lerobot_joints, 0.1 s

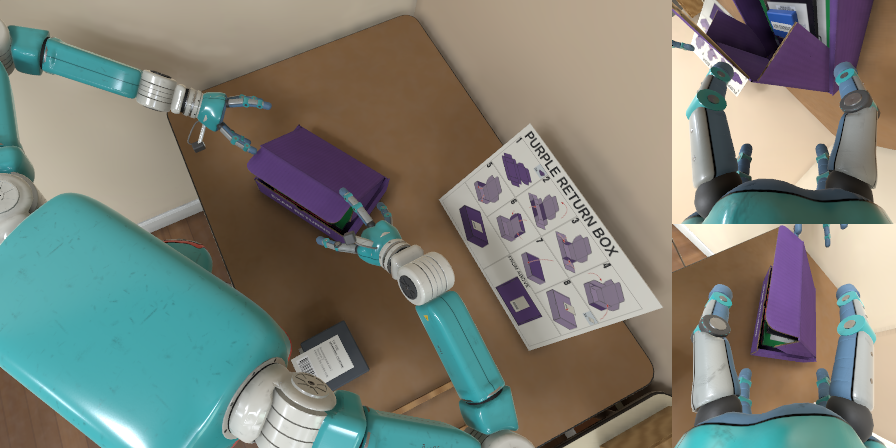R joints 26 73 -22 135 -85 48 -97, 367 -177 239, 26 78 -57, 90 -41 -15, 126, tips 0 -73 123, 73 0 123, 0 72 123, -72 0 123. L joints 81 74 -100 120 -133 0 -134, 468 141 194, 40 -79 -47, -35 35 -87, 126, tips 0 71 123, 71 0 123, 0 -71 123, -71 0 123. Torso joints 417. Base. Camera 122 -297 1018, 28 18 -94, 53 -85 -1
{"right_j1.pos": 25.5, "right_j2.pos": 73.0, "right_j3.pos": -21.7, "right_j4.pos": 135.5, "right_j5.pos": -84.6, "right_j6.pos": 47.7, "right_j7.pos": -97.1, "right_grip.pos": 100, "right_thumb_x.pos": 0.0, "right_thumb_y.pos": -72.7, "right_thumb_z.pos": 123.4, "right_index_x.pos": 73.2, "right_index_y.pos": 0.0, "right_index_z.pos": 123.3, "right_middle_x.pos": 0.0, "right_middle_y.pos": 72.4, "right_middle_z.pos": 123.1, "right_ring_x.pos": -72.4, "right_ring_y.pos": 0.0, "right_ring_z.pos": 123.1, "left_j1.pos": 81.5, "left_j2.pos": 73.7, "left_j3.pos": -99.6, "left_j4.pos": 119.6, "left_j5.pos": -133.3, "left_j6.pos": -0.4, "left_j7.pos": -134.4, "left_grip.pos": 100, "left_thumb_x.pos": 0.0, "left_thumb_y.pos": 70.9, "left_thumb_z.pos": 123.5, "left_index_x.pos": 71.1, "left_index_y.pos": 0.0, "left_index_z.pos": 122.9, "left_middle_x.pos": 0.0, "left_middle_y.pos": -70.8, "left_middle_z.pos": 123.4, "left_ring_x.pos": -70.8, "left_ring_y.pos": 0.0, "left_ring_z.pos": 123.3, "t1.pos": 417.4, "forward.pos": 0.0, "left.pos": 0.0, "turn_left.pos": 0.0}

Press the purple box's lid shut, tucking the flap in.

{"right_j1.pos": 34.7, "right_j2.pos": 69.8, "right_j3.pos": -27.8, "right_j4.pos": 142.1, "right_j5.pos": -97.9, "right_j6.pos": 51.6, "right_j7.pos": -73.0, "right_grip.pos": 100, "right_thumb_x.pos": 0.0, "right_thumb_y.pos": -72.6, "right_thumb_z.pos": 123.5, "right_index_x.pos": 73.0, "right_index_y.pos": 0.0, "right_index_z.pos": 123.4, "right_middle_x.pos": 0.0, "right_middle_y.pos": 72.7, "right_middle_z.pos": 123.3, "right_ring_x.pos": -72.3, "right_ring_y.pos": 0.0, "right_ring_z.pos": 123.2, "left_j1.pos": 72.7, "left_j2.pos": 72.4, "left_j3.pos": -86.4, "left_j4.pos": 120.3, "left_j5.pos": -132.0, "left_j6.pos": 10.9, "left_j7.pos": -130.1, "left_grip.pos": 100, "left_thumb_x.pos": 0.0, "left_thumb_y.pos": 70.6, "left_thumb_z.pos": 123.4, "left_index_x.pos": 70.8, "left_index_y.pos": 0.0, "left_index_z.pos": 123.2, "left_middle_x.pos": 0.0, "left_middle_y.pos": -70.7, "left_middle_z.pos": 123.5, "left_ring_x.pos": -70.7, "left_ring_y.pos": 0.0, "left_ring_z.pos": 123.4, "t1.pos": 417.4, "forward.pos": 0.0, "left.pos": 0.0, "turn_left.pos": 0.0}
